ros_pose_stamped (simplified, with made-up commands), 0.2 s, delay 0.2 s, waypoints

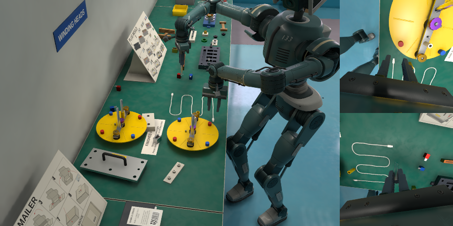R 421 -358 191, 0 1 -100, -18 -98 -1, 11. L 423 2 125, 1 0 -100, 79 -61 0, 31. Base. Camera 1164 1179 1135, -32 -73 -60, -92 40 0
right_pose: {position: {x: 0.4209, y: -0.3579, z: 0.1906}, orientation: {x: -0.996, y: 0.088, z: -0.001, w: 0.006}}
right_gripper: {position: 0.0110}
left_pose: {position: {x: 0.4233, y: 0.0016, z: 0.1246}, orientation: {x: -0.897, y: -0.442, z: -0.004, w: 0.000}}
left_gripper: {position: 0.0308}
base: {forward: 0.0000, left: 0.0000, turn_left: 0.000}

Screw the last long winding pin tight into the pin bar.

right_pose: {position: {x: 0.4221, y: -0.3575, z: 0.1905}, orientation: {x: -0.996, y: 0.089, z: -0.001, w: 0.006}}
right_gripper: {position: 0.0000}
left_pose: {position: {x: 0.4248, y: 0.0031, z: 0.1242}, orientation: {x: -0.897, y: -0.442, z: -0.004, w: 0.000}}
base: {forward: -0.0141, left: -0.0002, turn_left: -0.038}
